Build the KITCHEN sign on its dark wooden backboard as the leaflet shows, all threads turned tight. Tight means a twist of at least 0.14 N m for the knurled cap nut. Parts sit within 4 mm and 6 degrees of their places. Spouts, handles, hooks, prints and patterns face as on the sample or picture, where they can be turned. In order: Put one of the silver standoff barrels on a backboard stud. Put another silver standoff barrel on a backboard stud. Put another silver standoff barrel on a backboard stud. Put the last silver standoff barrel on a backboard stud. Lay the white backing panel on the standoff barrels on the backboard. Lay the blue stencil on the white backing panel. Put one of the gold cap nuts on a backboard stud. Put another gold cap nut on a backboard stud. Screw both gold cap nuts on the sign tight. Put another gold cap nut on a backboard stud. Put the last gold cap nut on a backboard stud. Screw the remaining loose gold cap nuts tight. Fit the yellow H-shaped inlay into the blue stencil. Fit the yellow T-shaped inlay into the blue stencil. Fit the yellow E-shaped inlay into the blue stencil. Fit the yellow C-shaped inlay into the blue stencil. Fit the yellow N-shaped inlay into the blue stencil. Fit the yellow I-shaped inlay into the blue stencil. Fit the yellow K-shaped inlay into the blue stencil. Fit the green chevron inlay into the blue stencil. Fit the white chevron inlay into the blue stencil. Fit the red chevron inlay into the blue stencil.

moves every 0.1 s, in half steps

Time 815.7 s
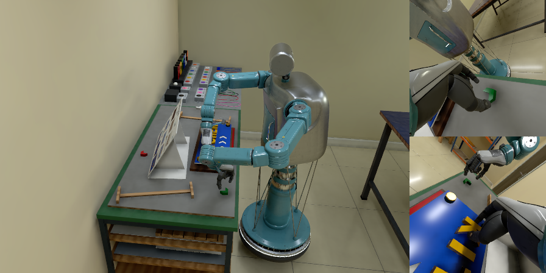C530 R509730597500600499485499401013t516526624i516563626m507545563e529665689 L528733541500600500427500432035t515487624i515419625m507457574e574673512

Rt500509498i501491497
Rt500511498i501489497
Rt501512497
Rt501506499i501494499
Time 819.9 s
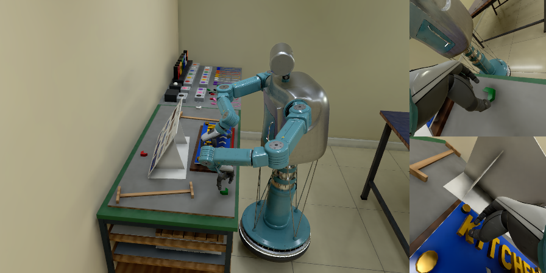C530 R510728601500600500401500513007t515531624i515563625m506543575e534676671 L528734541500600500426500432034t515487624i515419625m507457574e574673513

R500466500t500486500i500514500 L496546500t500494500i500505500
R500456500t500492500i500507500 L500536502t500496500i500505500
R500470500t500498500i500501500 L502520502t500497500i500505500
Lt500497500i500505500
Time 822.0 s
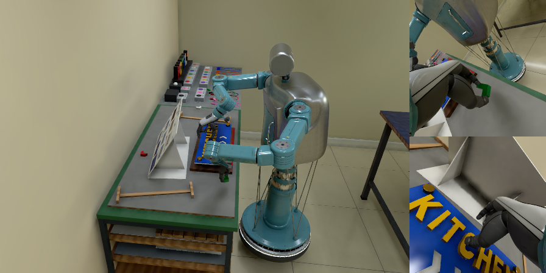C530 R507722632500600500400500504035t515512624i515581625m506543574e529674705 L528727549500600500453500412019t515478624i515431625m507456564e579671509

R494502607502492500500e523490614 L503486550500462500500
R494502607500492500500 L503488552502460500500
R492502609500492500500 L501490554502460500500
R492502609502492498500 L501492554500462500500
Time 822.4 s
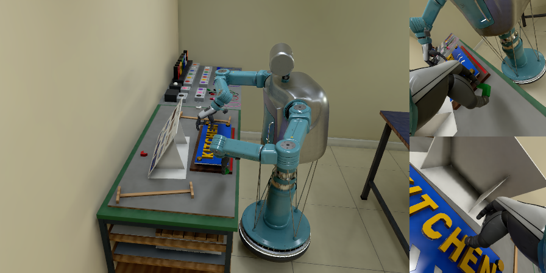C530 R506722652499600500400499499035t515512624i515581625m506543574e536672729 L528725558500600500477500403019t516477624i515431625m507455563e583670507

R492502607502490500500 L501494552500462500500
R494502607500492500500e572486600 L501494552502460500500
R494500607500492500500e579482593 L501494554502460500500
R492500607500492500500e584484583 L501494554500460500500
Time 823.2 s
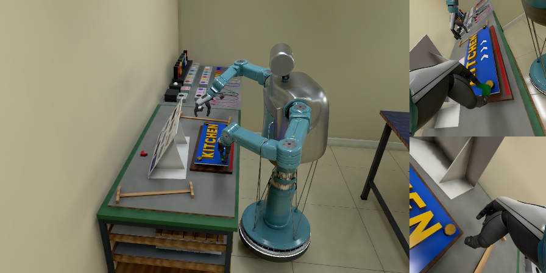C530 R503723700500600500401500485035t515512624i515581625m506543574e569668764 L528722582499600499535500407019t516477624i515431625m507455563e583669507

R494502607502492500500 L501494552502460500500e475494512
R492500607500492500500 L501494552500460500500e467492515
R492502609500492500500 L501492554500460500500
R492502609500490500500 L501494554500460498500
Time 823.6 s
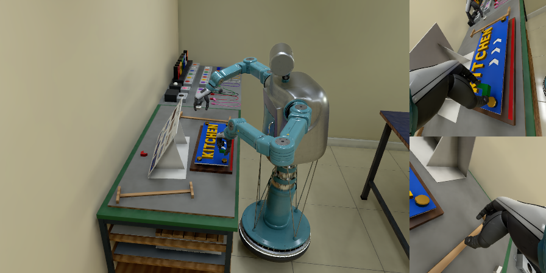C530 R501723723500600500402500480035t515512624i515581625m506543574e584666770 L529720594500600499560500420019t516477624i515431625m507455563e577668510

R492502607500490500500 L501494554502460500500
R494502607500492500500 L501494554502460500500
R494502607502492500500 L501494552502460500500
R492502609502492500500 L499494552500460500500
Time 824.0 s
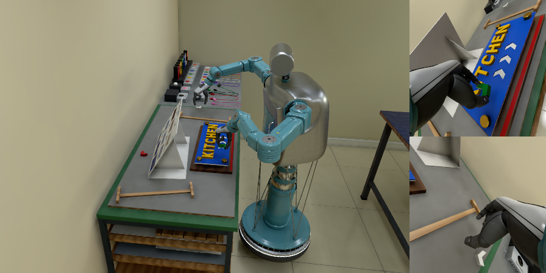C530 R500723745500600500404500474035t515512624i515581625m506543574e592665771 L529719605500600500580500440019t516477624i515431625m507455563e565670518

R492508605502490500500 L501498554500460502500
R493518601500490500500 L501502556500460500500
R496534583500492500500 L501510550500460500500e439510580
R497548553502494502500 L500520544500460500500
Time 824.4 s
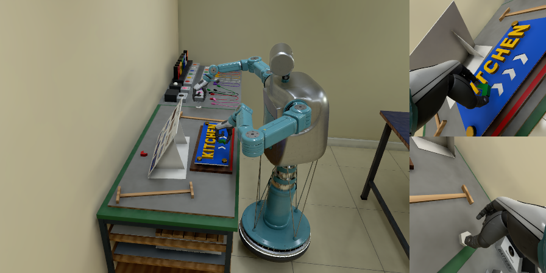C530 R499727766500600499405500468035t515512624i515581625m506543574e590665771 L529720616500600500594500466019t516477624i515431625m507455563e551672534

R498544526502496502500 L501528532500464500500
R499524510 L502532520500470500500
R500506500 L501524510500480500500
L500512504
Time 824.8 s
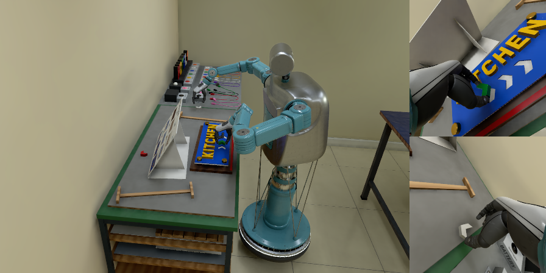C530 R498733769499600500406499466035t515512624i515581625m506543574e589666771 L529725621500600500599500486019t516477624i515431625m507455563e546677544

L500504500500498500500
R500500500
hold
L500502500
L502512498
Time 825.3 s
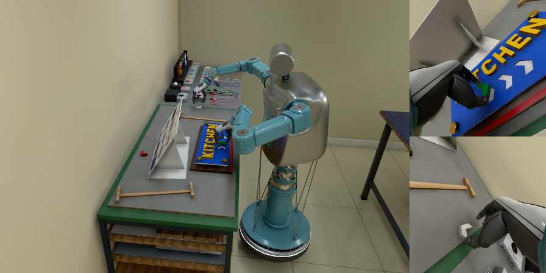C530 R498733769499600500406500466035t515512624i515581625m506543574e589666771 L529726621500600500599500488019t516477624i515431625m507455563e546678545

L502522496
L500520496
L500514500
L500510500t500485497
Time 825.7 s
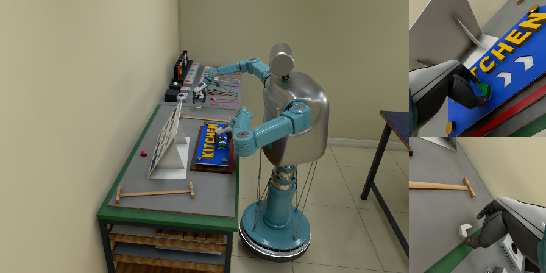C530 R498733769499600500406500466035t515512624i515581625m506543574e589666771 L529730621500600500599500488019t516477624i515431625m507455563e547680544

L500508500
hold
hold
L498502498500502500500
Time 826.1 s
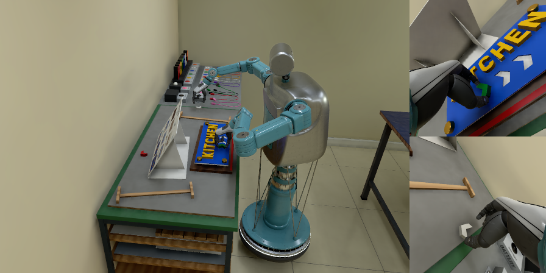C530 R498733769499600500406500466035t515512624i515581625m506543574e589666771 L529730621500600500599500488020t515478624i515431625m507455563e547681544

L498502498500506500500
L496502500
hold
L496502500
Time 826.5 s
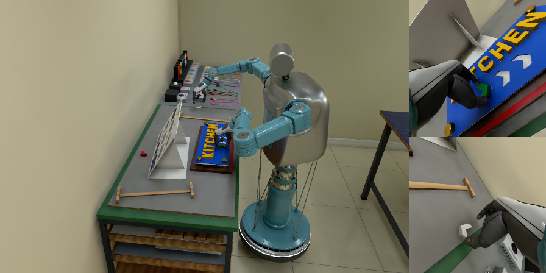C530 R498733769499600500406500466035t515512624i515581625m506543574e589666771 L529730621500600500599500485020t515479624i515432625m507455563e547680543

L496502498
L498502498500498500500
L500502500
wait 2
L498502502500498500500
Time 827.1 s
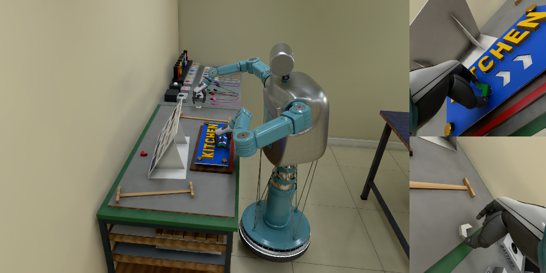C530 R498733769499600500406500466035t515512624i515581625m506543574e589666771 L529730621500600500599500486020t515478624i515432625m507455563e547680543

hold
L496500500
Lt503483496i502514496
L496502500
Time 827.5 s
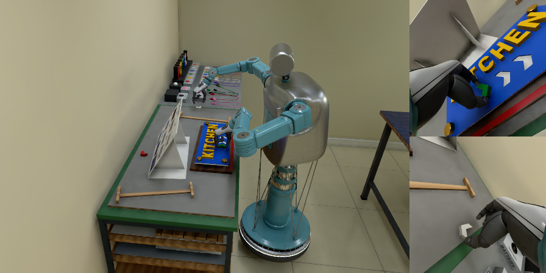C530 R498733769499600500406500466035t515512624i515581625m506543574e589666771 L529730621500600500599500487020t515479624i515432625m507455563e547681544

L496502502
L498502502
L500502500
hold
hold
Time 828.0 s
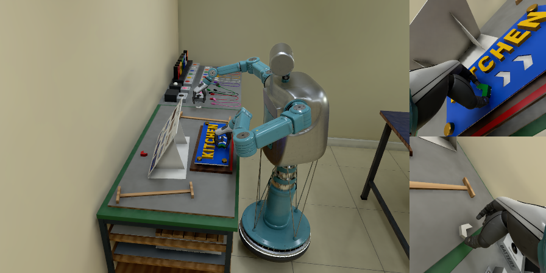C530 R498733769499600500406500466035t515512624i515581625m506543574e589666771 L529730621500600500599500487020t516479624i515432625m507455563e547681544

hold
L500502500500498500500t501491499i501507499
Lt500501500i500501500e496494504
Li500499500
L498502500500502500500t500501500i500499500
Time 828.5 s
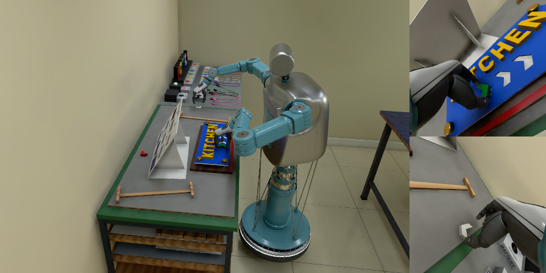C530 R498733769499600500406500466035t515512624i515581625m506543574e589667771 L529730621500600500599500487023t515481625i515431625m507455563e547680544

L500498500t500501500i500498500
L500494500t500502500i500497500
L500484500t500504500i500494500m500501504
L500476500t500502500m500500506
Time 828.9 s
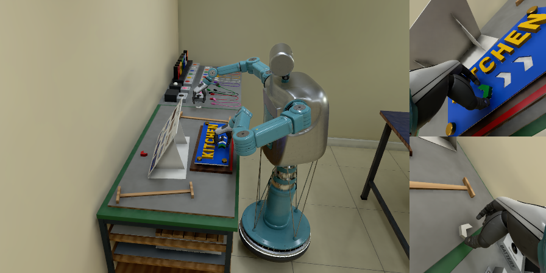C530 R498733769499600500406500466035t515512624i515581625m506543574e589666771 L529728621500600500599500487028t515484625i515426625m507456565e546679544

L500480500m500500506
Lt500499500m499500506
Li500499500m499501505
hold
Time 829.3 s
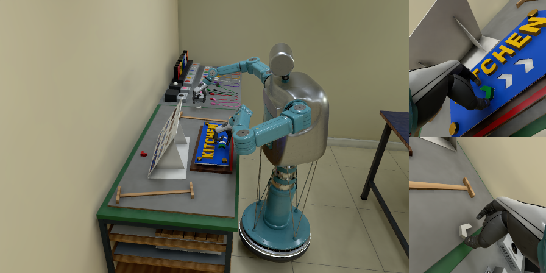C530 R498733769499600500406500466035t515512624i515581625m506543574e589666771 L529726621500600500599500487028t515483625i515424625m506457573e546678544

Lm500500502
Lt500494500i500506500
L500498502t500488500i500511500
L500496504t500488500i500512500
L502494504t500488500i501512500
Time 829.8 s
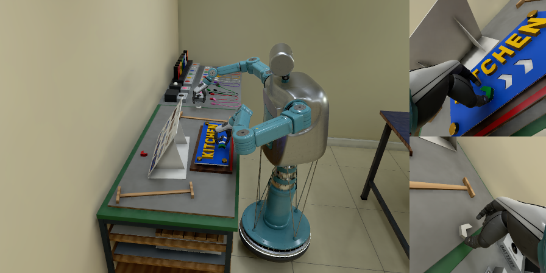C530 R498733769499600500406500466035t515512624i515581625m506543574e589666771 L529726621500600500599500487014t515474625i515433625m506457574e546678544

L502496504t500498499i500503499
L502500504t500493498i500507498m500500499
L500502504498498500500t500497500i500503500m500500501
L502502504t500498500i500502500m500500501
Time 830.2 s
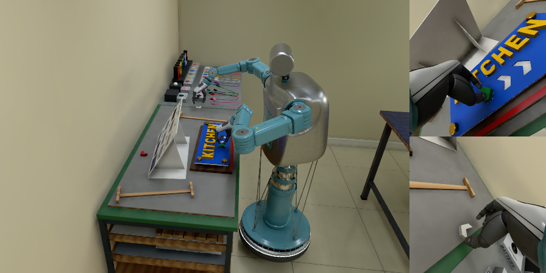C530 R498733769499600500406500466035t515512624i515581625m506543574e589666771 L529726622500600500599500487003t515466624i516441624m506456574e545678545

L502502504t500494498i501506498m500500498
L502504504t500501500i500499500m500500501
L500508502t500496499i500503499m500500499
L500512500t501492498i501507498m500500497
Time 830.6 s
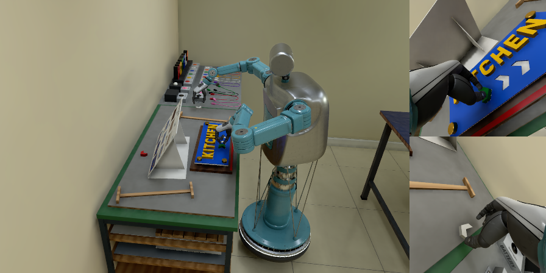C530 R498733769499600500406500466035t515512624i515581625m506543574e589666771 L530727623500600500599500487000t515465623i516442624m506457574e545678547

L500512500t500502501i500498501m500500501
L500514500t500502501i500497501m500500501
L500514500t499502501i499497501m500500499
L500516500t500496499i500503499m500500497
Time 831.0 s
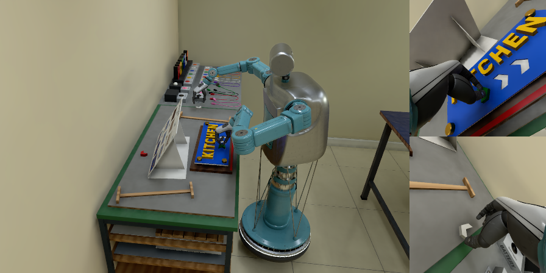C530 R498733769499600500406499466035t515512624i515581625m506543574e589666771 L530728623499600500599501487000t516462623i517445624m506456573e545680546

L500516498t501491497i501508497m500500497
Lt501490497i501509497m500500497
Lt501492497i501506498m500500497
Lt501493498i501504499m500500497
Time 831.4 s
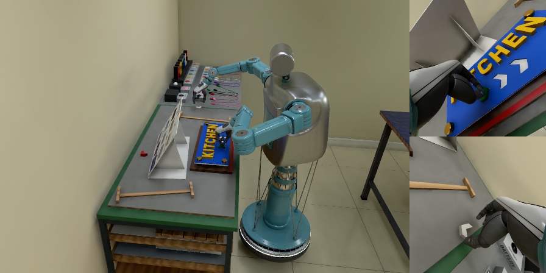C530 R499733769499600500406499466035t515512624i515581625m506543574e589666771 L530729623500600500599500487000t515459622i517449623m506456569e545680546

Lt500507503i499492503m500499503
Lt500508503
Lt500509503
Lt500509503i498494502m500500502
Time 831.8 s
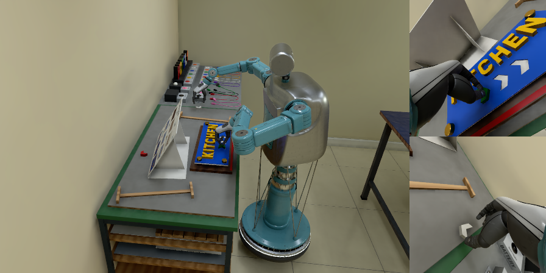C530 R498733769499600500406500466035t515512624i515581625m506543574e589666771 L529728623499600500599501487000t515461623i517445624m506455572e545680546

L498500500500500500500t500509503i498493502
Lt500510503i498493502m500500501
Lt500508501m500501501
Li500500499
